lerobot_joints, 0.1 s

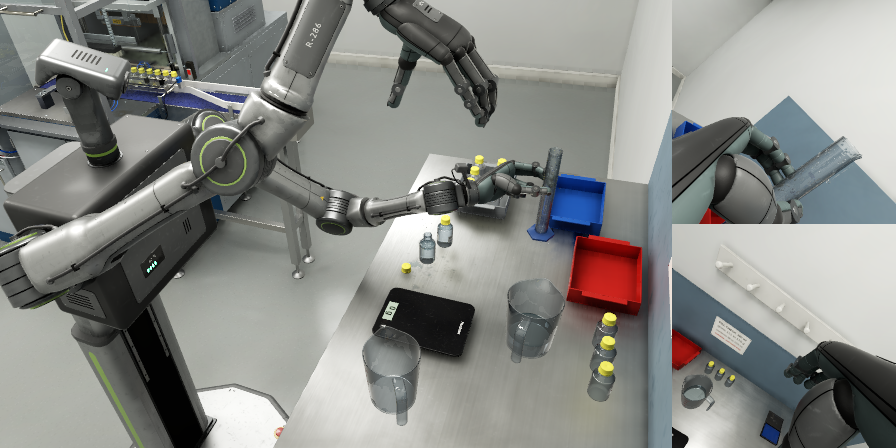R joints 119 4 39 12 -116 29, 708 68 681, 0 0 -100, 100 0 0, 114, tips 18 -13 147, 25 124 148, 5 125 149, -15 125 145, -33 123 122. L joints 32 27 89 -33 -47 136, 864 491 283, 99 -11 -2, -11 -99 -9, 24, tips 19 -33 148, 28 -76 149, 8 -75 149, -12 -51 67, -26 -49 61. Torso joints 807. Camera 896 -684 1073, -35 70 -62, 92 39 -8
{"right_j1.pos": 119.0, "right_j2.pos": 4.1, "right_j3.pos": 38.8, "right_j4.pos": 12.3, "right_j5.pos": -115.9, "right_j6.pos": 29.2, "right_grip.pos": 100, "right_thumb_x.pos": 17.7, "right_thumb_y.pos": -12.7, "right_thumb_z.pos": 147.0, "right_index_x.pos": 25.1, "right_index_y.pos": 124.1, "right_index_z.pos": 148.4, "right_middle_x.pos": 4.7, "right_middle_y.pos": 124.6, "right_middle_z.pos": 149.1, "right_ring_x.pos": -14.9, "right_ring_y.pos": 125.1, "right_ring_z.pos": 144.7, "right_little_x.pos": -33.4, "right_little_y.pos": 122.9, "right_little_z.pos": 122.4, "left_j1.pos": 32.3, "left_j2.pos": 27.2, "left_j3.pos": 88.8, "left_j4.pos": -32.7, "left_j5.pos": -47.0, "left_j6.pos": 135.9, "left_grip.pos": 21, "left_thumb_x.pos": 19.1, "left_thumb_y.pos": -33.4, "left_thumb_z.pos": 148.1, "left_index_x.pos": 28.2, "left_index_y.pos": -76.0, "left_index_z.pos": 148.6, "left_middle_x.pos": 8.1, "left_middle_y.pos": -75.3, "left_middle_z.pos": 149.0, "left_ring_x.pos": -11.8, "left_ring_y.pos": -51.5, "left_ring_z.pos": 66.6, "left_little_x.pos": -25.9, "left_little_y.pos": -49.4, "left_little_z.pos": 60.7, "t1.pos": 806.7}

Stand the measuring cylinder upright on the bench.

{"right_j1.pos": 119.0, "right_j2.pos": 4.1, "right_j3.pos": 38.8, "right_j4.pos": 12.4, "right_j5.pos": -116.0, "right_j6.pos": 29.3, "right_grip.pos": 100, "right_thumb_x.pos": 17.7, "right_thumb_y.pos": -12.6, "right_thumb_z.pos": 147.0, "right_index_x.pos": 25.1, "right_index_y.pos": 124.1, "right_index_z.pos": 148.4, "right_middle_x.pos": 4.7, "right_middle_y.pos": 124.6, "right_middle_z.pos": 149.1, "right_ring_x.pos": -14.9, "right_ring_y.pos": 125.1, "right_ring_z.pos": 144.7, "right_little_x.pos": -33.4, "right_little_y.pos": 122.9, "right_little_z.pos": 122.4, "left_j1.pos": 31.2, "left_j2.pos": 25.0, "left_j3.pos": 82.8, "left_j4.pos": -38.2, "left_j5.pos": -41.2, "left_j6.pos": 143.3, "left_grip.pos": 9, "left_thumb_x.pos": 21.8, "left_thumb_y.pos": -72.6, "left_thumb_z.pos": 132.1, "left_index_x.pos": 25.7, "left_index_y.pos": -58.2, "left_index_z.pos": 142.7, "left_middle_x.pos": 6.5, "left_middle_y.pos": -57.4, "left_middle_z.pos": 141.0, "left_ring_x.pos": -12.0, "left_ring_y.pos": -51.4, "left_ring_z.pos": 66.6, "left_little_x.pos": -25.4, "left_little_y.pos": -49.0, "left_little_z.pos": 61.2, "t1.pos": 806.7}
